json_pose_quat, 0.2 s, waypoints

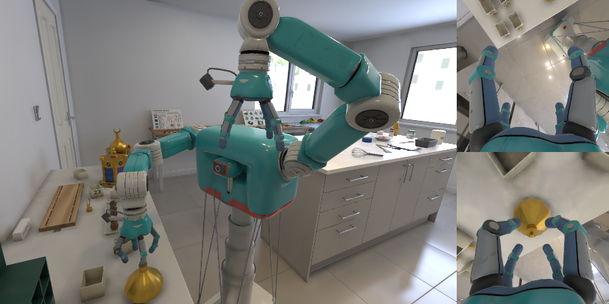R 510 51 115, -1 0 -100, -99 16 1, 55, tips 0 -34 124, 34 0 123, 0 34 123, -34 0 123. L 378 318 483, 0 0 -100, 0 -100 0, 126, tips 0 73 123, 73 0 123, 0 -73 123, -73 0 123. Base. Camera 731 604 577, -69 -67 -27, -70 71 4
{"right": {"position": [0.510, 0.051, 0.115], "rotation": [0.005, 0.649, -0.760, -0.001], "gripper": 0.055, "thumb": [0.000, -0.034, 0.124], "index": [0.034, 0.000, 0.123], "middle": [0.000, 0.034, 0.123], "ring": [-0.034, 0.000, 0.123]}, "left": {"position": [0.378, 0.318, 0.483], "rotation": [0.001, 1.000, 0.001, 0.000], "gripper": 0.126, "thumb": [0.000, 0.073, 0.123], "index": [0.073, 0.000, 0.123], "middle": [0.000, -0.073, 0.123], "ring": [-0.073, 0.000, 0.123]}, "base": [0.000, 0.000, 0.000]}

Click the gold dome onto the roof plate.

{"right": {"position": [0.507, 0.057, 0.112], "gripper": 0.045, "thumb": [0.000, -0.028, 0.124], "index": [0.029, 0.000, 0.123], "middle": [0.000, 0.029, 0.123], "ring": [-0.029, 0.000, 0.123]}}
